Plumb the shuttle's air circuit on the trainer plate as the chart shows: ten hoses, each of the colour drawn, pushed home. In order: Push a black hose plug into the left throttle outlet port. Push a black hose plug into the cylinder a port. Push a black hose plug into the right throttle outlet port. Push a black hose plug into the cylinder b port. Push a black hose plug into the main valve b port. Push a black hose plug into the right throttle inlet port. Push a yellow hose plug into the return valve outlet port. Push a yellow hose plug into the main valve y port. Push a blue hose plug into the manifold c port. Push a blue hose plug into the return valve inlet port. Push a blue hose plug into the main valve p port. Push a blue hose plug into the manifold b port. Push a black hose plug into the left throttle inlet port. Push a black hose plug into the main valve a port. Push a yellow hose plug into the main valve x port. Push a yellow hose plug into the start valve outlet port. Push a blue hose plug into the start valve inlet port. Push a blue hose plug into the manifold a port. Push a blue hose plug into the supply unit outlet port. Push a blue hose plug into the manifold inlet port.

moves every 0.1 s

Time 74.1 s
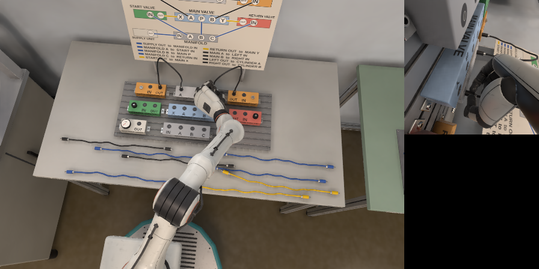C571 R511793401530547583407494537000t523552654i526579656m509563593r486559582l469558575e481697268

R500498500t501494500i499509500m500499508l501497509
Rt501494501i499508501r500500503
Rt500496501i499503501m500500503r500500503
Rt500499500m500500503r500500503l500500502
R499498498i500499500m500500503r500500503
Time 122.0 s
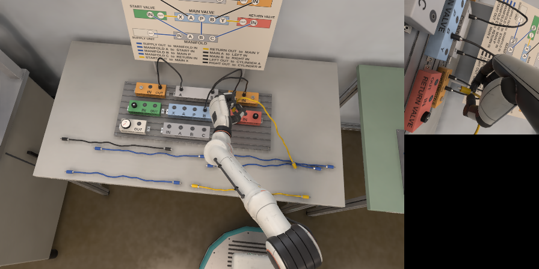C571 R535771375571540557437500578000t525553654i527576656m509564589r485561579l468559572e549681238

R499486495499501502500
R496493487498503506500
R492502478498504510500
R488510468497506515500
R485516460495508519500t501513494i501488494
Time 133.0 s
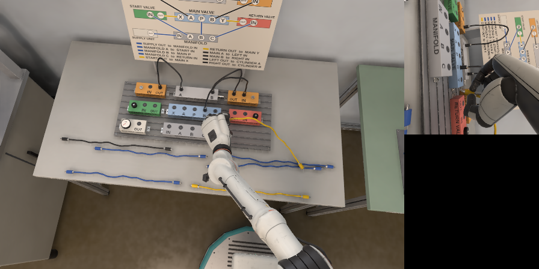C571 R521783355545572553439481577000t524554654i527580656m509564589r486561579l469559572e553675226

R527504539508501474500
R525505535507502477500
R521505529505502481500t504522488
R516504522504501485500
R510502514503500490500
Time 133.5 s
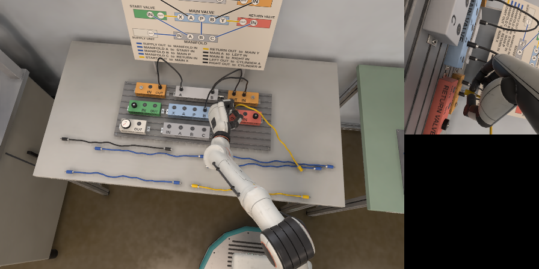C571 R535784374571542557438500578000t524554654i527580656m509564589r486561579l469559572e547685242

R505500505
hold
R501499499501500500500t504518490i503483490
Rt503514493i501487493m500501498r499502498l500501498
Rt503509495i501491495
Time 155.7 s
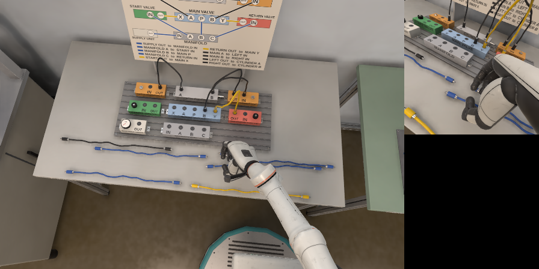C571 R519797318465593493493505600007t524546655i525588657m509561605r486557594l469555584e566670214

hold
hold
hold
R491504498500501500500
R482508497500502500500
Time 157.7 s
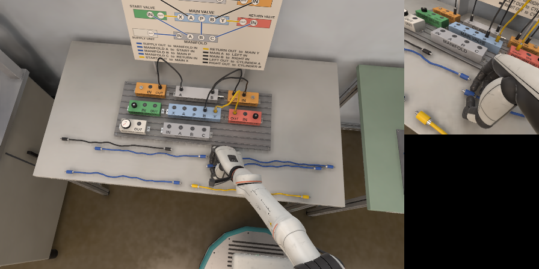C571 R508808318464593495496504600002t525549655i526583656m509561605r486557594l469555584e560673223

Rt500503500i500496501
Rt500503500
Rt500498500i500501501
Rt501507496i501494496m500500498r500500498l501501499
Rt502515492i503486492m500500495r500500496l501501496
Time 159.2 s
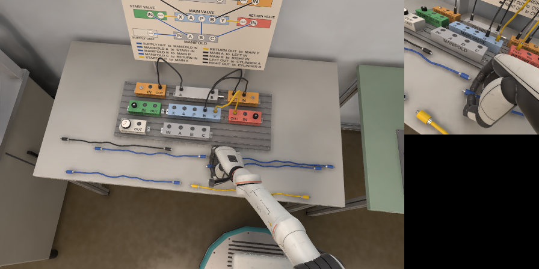C571 R508809317464593494497505600000t525553653i526580655m509562591r486559581l469559573e560673223

R501494499499501502500
R501490500499500502500t502518491i503483491m500502498r499502498
R501487499499500502500t502514493i503486493m500501498r500502498l500501499
R501486499t501510496i501490496m500501497r500502497l500501498
R501486499t501508497i500492497m500500499r500501498l500500499
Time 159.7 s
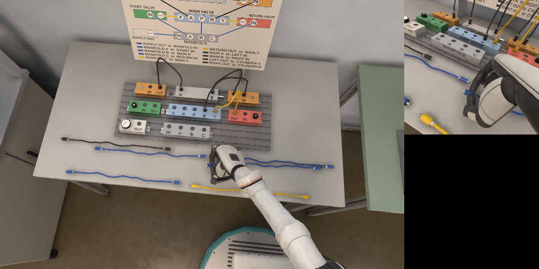C571 R508804317461592493497506600000t525553654i527580655m509564588r486562578l468560571e562672219

R503487503503499495500t502510495i501490495r499500500l501500500
R506488507510497489500t502513493i502487493m500500501r500500501l501499501
R507487510515495485500t502516492i503485491m500500501
R508488511516494482500t503518491i504483490
R509486514516494480500t503519490i504482489
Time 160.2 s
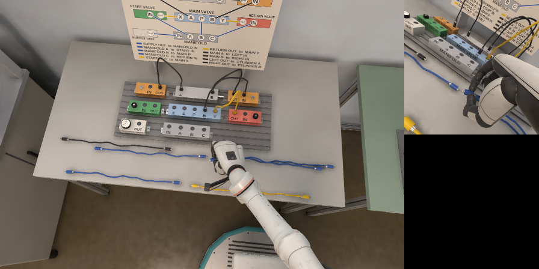C571 R512796323485598512489486598000t525553654i532579655m509564588r486562579l469559571e562670213

R508487515514495478500t503517491i501483490
R506488516513496477500t503516491i497486491
R503490518512496477500t504518491i503484491
R501491518510496476500t503520489i503482489
R497491519508496475500i500481488
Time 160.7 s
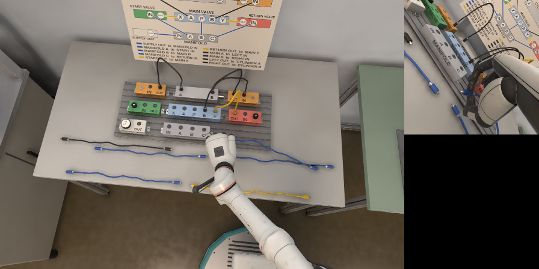C571 R516790334525591533472475592000t525553654i532579655m509564588r486562579l469559571e558671216

R494492519507497474500t503523488i496480488
R491494520506498474500t505522488i500479488
R489495520505498473500
R485496521504499473500
R481497522503500473500
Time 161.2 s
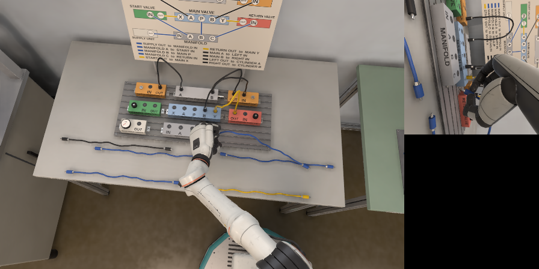C571 R512786346564566541458485590000t525553654i526579656m509564588r486562579l469559571e543679228

R478499521501502475500
R478500519500502479500
R479500516500502483500
R484500512500502487500
R490500506500500493500t504522489i504480488
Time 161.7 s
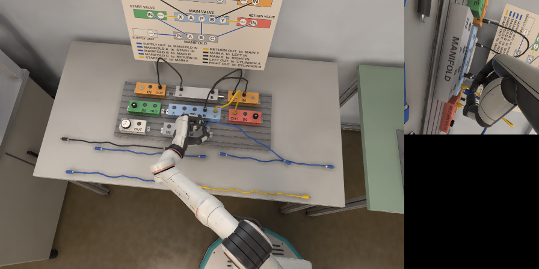C571 R502785355584541536460500592000t525553654i526579656m509564588r486562579l469559571e525695241

R496499502t503517491i503483490
R501498500501499500500t502513494i502487493m500500499r499500499l500501500
Rt502509496i500490495
hold
Rm500500501l501500501
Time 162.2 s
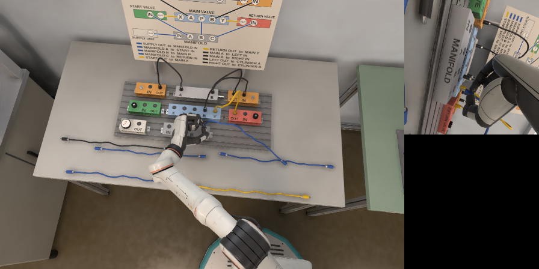C571 R502785356584541537459500591000t526553655i526580656m509564587r485562578l468560571e524696241

Rr500500501l501499501
hold
hold
hold
hold
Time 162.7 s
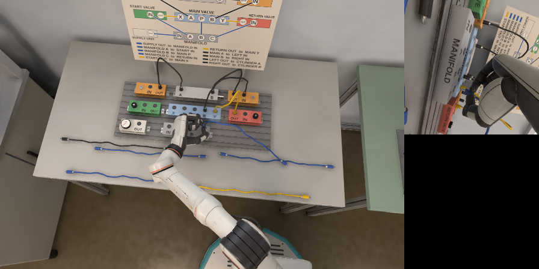C571 R502785356583541537459500591000t526552655i526580656m509564588r485561579l468559572e524696241

hold
R503503498502501498500
R505507498504501497500
R505508499504500497500t501512495i502489494
R503505499t501514494i502487493
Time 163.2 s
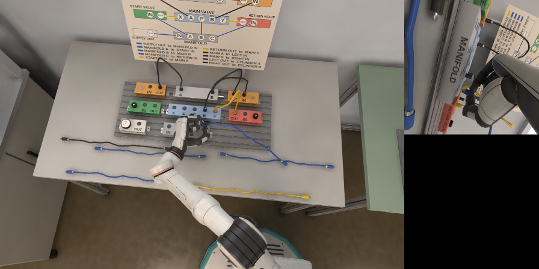C571 R503787356585536538460497592000t526553655i526580656m509564588r485561579l468559572e523698242

R501506499t502516492i503485491
R501505499t501512494i502488493r500500499
R500504499t501510496i502490495
R499502499
R498502499t502511495i502489494
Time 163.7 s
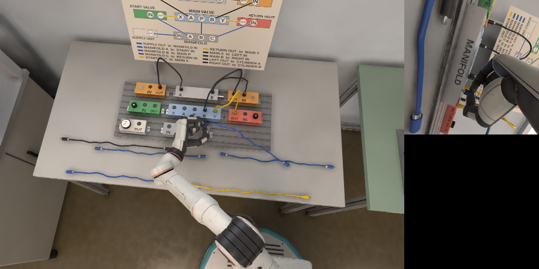C571 R503790356585536538460497592000t525553655i526580657m509564588r485561579l468559572e522700243

R497503499t503514493i503487492
R498505498t503516492i503485491
R499507498t504518491i504483489
R500509497t504520489i504480487
R501510497t505522488i505479486
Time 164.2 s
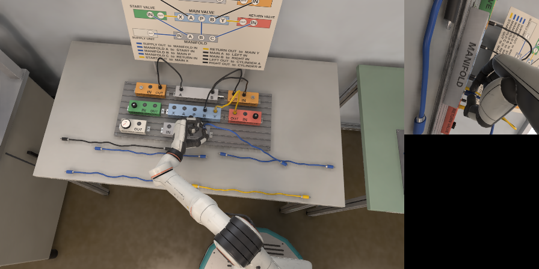C571 R502791356585535539460497592000t523553654i526580657m509564588r485561579l468559572e521701244

R501512497
R501513497i505478486
Rt505522488
hold
hold
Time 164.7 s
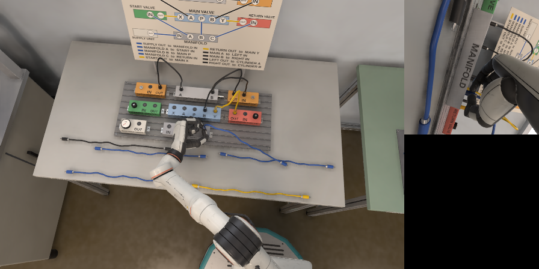C571 R502792355585535539460497591000t523553654i526580657m509564588r485561579l468559572e520702244

hold
hold
R501505498
R501502498500500500500
R501499499
R501497499
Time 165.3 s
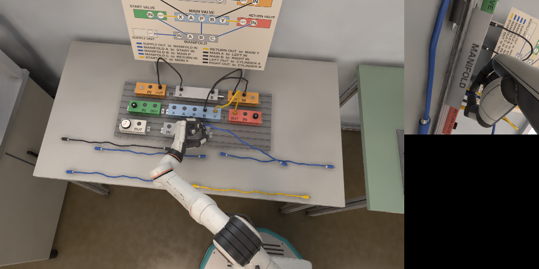C571 R502792356585536539460496591000t523553654i526580657m509564588r485561579l468559572e520701244

hold
Rt503520489i504480488
Rt503516491i504484490m500500499r500501499l500501499
Rt502512494i502488493m500501498r500501498
Rt501511495i499489494m500500499
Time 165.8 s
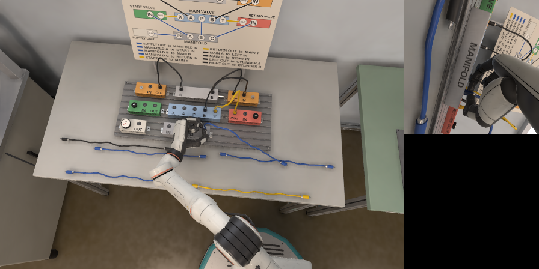C571 R502792356585535539460496592000t525553654i531580657m509565587r486562578l468560571e521701244

Rt501513493i497486491r499500500l501500500
Rt503512494i502487493
Rt503510495i502490494m500500501
Rl501499501
Rt502510495
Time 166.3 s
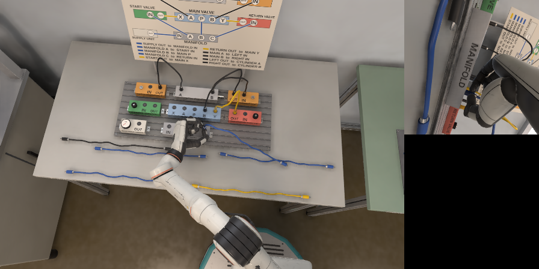C571 R502792355585535539460497591000t523553654i526580657m509564588r485562578l468560571e520701244

hold
hold
hold
Rt502509496i502490495
Rt501505498i501495498
Rt500499500i500501500l500500501
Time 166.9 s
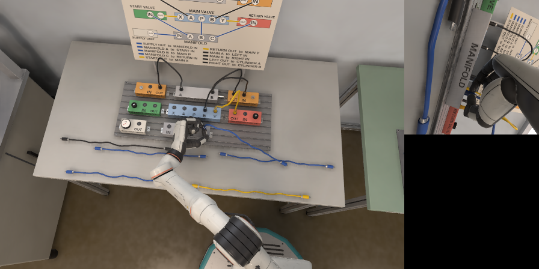C571 R502792355585535539460497591000t523553654i526580657m509565588r485562579l468559572e520701244

Rl500500501
Rt500498500i500502500l501500500
Rt500498500i500502500l501500500
Rt500497500i499503500
Rt500495500i499505500m500498507r500499502l500500503
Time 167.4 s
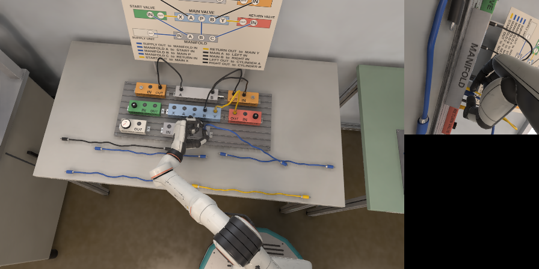C571 R502792356585535539460497591003t523549654i525584657m509564588r485562579l468559572e520701244

Rt501496500m500497510r501497509l501497507
Rm499498512r501498506l502497509
Rm499500509r501498509l501499505
Rm500500503r500498507l501500502
Rm500500503l501500502
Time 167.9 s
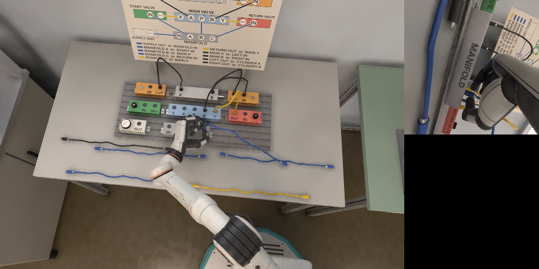C571 R502792355585535539460497592007t524546654i525588657m509562602r486557592l469557580e520701244

R495495496m500500503r500500503
R486490492501500500500r500500502l500500502
R479485489502497499500r500500501l500500502
R479483487504493497500
R485483488507488497500l501499501
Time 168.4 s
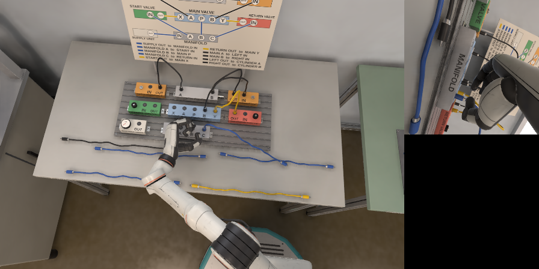C571 R493786351583531547453494588007t524546654i525588657m509561604r486557594l469556584e519699240

R492484491510483496500l501499501
R497484492510479497500
R498484492510476499500
R498483493508475501500
R498482493506475502500
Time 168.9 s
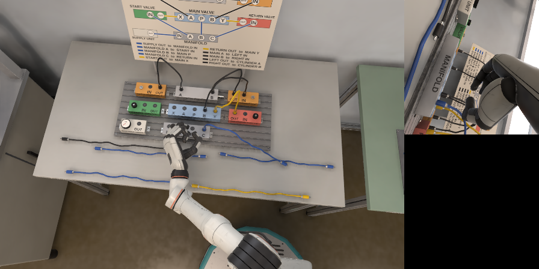C571 R488776349556518581421482559007t524546654i525588657m509561605r486557594l470555584e528688233

R499481494505476504500
R499481494503477505500
R499481495501478505500
R500482496500478505500
R503483496500479504500
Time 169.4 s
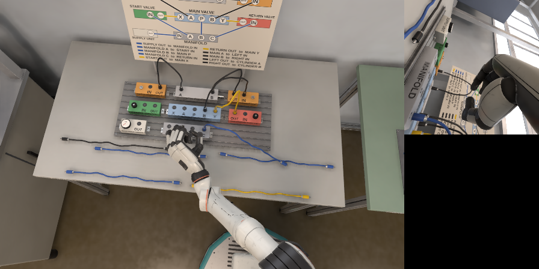C571 R485766347516517597406473520007t524546654i525588657m509561605r486557594l470555584e544678228

R505485495499480503500
R508487495498480502500
R511488495497481501500
R515490495497482500500
R518493495497483498500
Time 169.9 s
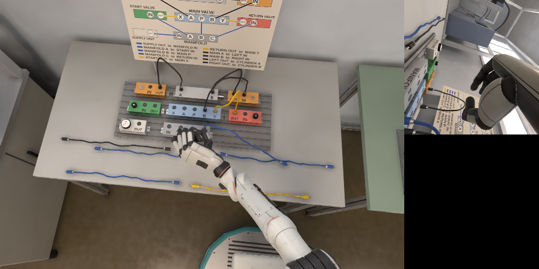C571 R488760344481521596405472488007t524546654i525588657m509561605r486557594l470555584e557674225

R522496494496483496500
R526497494495483495500
R531500493494484493500
R535503493493484490500
R540506492492484487500
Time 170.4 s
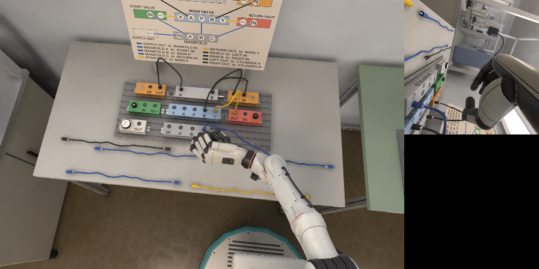C571 R501761339457534583410482460007t524546654i525588657m509561605r486557594l470555584e566672223

R545509492491484485500
R549512491489485483500
R553516490488486480500
R555518490488487479500
R555519491487487478500
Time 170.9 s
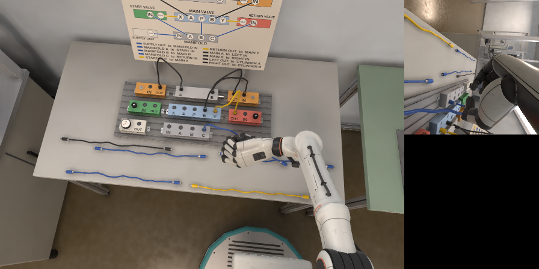C571 R528771332452563561422501438007t524546654i525588657m509561605r486557594l470555584e573674227

R553520491486488477500
R550519492486490477500
R547519492487491477500
R545518492488491476500
R542518493488491475500
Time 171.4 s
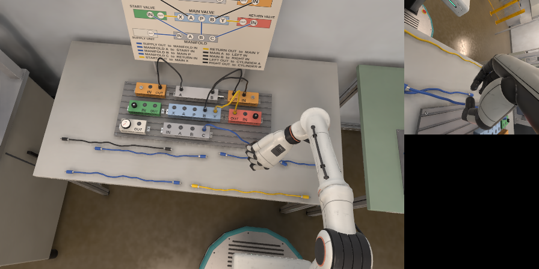C571 R554783326474590534439512422007t524546654i525588657m509561605r486557594l470555584e575678237

R539517493488492475500
R536516493488493476500
R531514494490493479500
R525511495492494482500
R518508496494496486500
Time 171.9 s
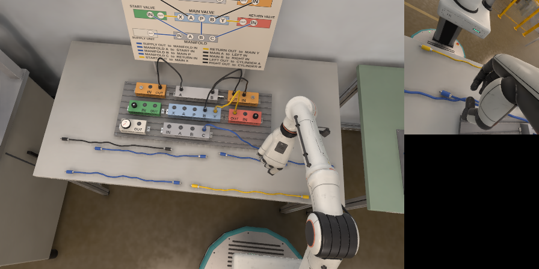C571 R571791322504599516454516412007t524546654i525588657m509561605r486557594l470555584e573684247

R511505497497498491500
hold
R502499499
hold
hold
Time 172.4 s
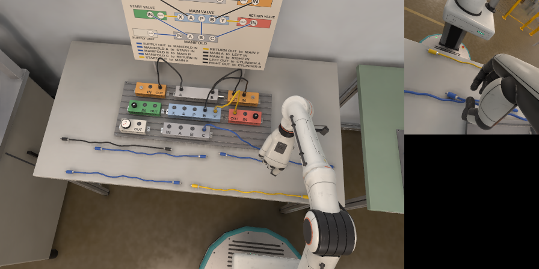C571 R575792321511598513457517411007t524546654i525588657m509561605r486557594l470555584e572685249

R504504498499500499500
R510510496499501499500
R515516495
R518518494500501499500
R515516496
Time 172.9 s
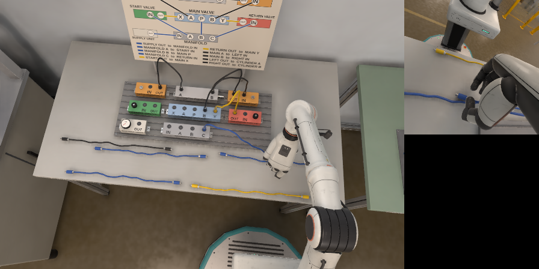C571 R581800319513598512456516412007t524546654i525588657m509561605r486557594l470555584e574687250

R509514498
R503511500
R500510501
R499509501
R499509502500501500500
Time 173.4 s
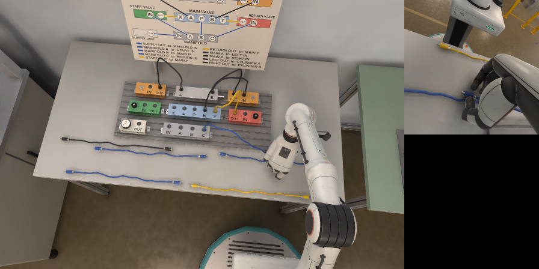C571 R582806320513598511456516412007t524546654i525588657m509561605r486557594l470555584e575689253

R499505501
R499502500
hold
Ri500499499
R501499499t500505500i501494500
hold
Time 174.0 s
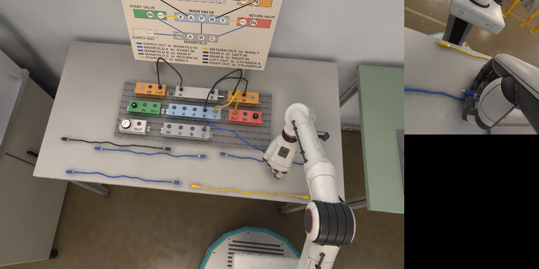C571 R582808320513598511455516412007t524546654i525587657m509561605r486557594l470555584e575690254

hold
Rt500499500i500494499m500500501
Rt501503498i501494497m500501500r500500499l500500499
Rt502512494i503487492m500500496r500500496l500501497
Rt503523489i504480487l501501496
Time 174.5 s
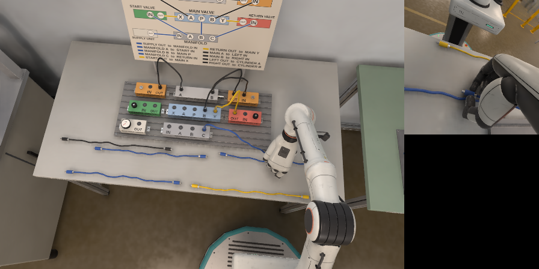C571 R582808320513598511455516412000t525550654i527580656m509562604r486557593l469556583e575690254

Rt503523489i504479488m500500495r500500496l501501496
Rm500500495r500500496l501501497
Ri503479488r500500496l501501497
Rm500500496r500501496l500501497
Rm500500496r500501496l500501497
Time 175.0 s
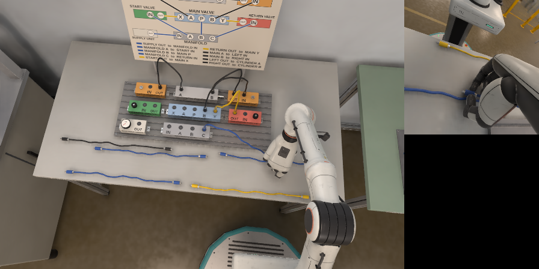C571 R582808320513598511455516412000t524552654i527580656m509562596r486557586l470558577e575690254

hold
Rt504522489i504478487m500500496r500501496l500501497
R500495499
R500488499m500501497r499501497l500501497
R498479501501500501500
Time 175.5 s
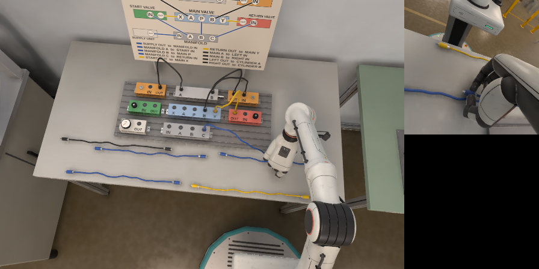C571 R582805320513598511455516412000t524552654i526579656m509562591r486559581l469559573e575689253

R495472505502499504500m500502498r499502498
R488469512504499509500
R480471520507498516500
R475472527509498521500
R472473531510497523500
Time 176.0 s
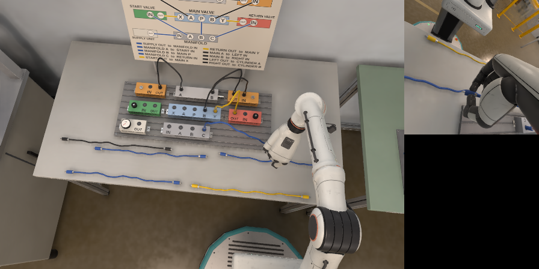C571 R572790329491597522454516412000t524552654i526579656m509564589r485560579l469560572e577687250

R471476533510497524500
R472479534510497525500
R473484536510497526500
R474489537510498526500
R476496538509498526500
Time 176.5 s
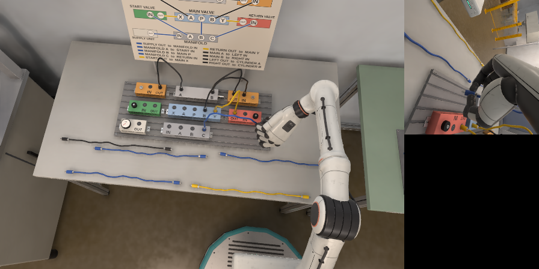C571 R555778349450579536453510412000t524552654i526579656m509564589r485560579l469559572e581695259

R477503539509499526500
R481511537508500524500
R486515533507500522500
R490517528506500519500
R493517521504501514500
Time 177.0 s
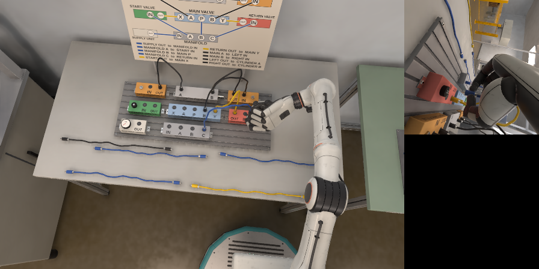C571 R544782369423548542453502412000t524552654i526579656m509564589r485560579l469559572e586719274

R496511513503501508500
R499505505502501504500
hold
hold
hold
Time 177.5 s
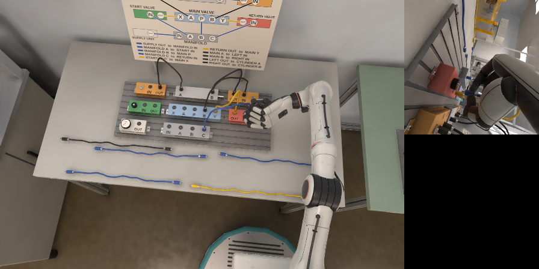C571 R543785372420540544452500412000t524552654i526579656m509564589r485560579l469559572e587726277

R499501501498500499500
R498504502495500499500
R497506502495500499500
R498506501496500499500
R499505501
